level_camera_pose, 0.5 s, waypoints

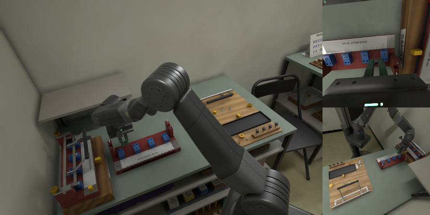R -249 724 646, 0 100 0, -93 0 -36, 13. Base. Camera 851, -6 63 77, 99 10 0
R438681411500600500407500464013 B500500500

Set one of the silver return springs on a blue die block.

R430689409500600500407500464000
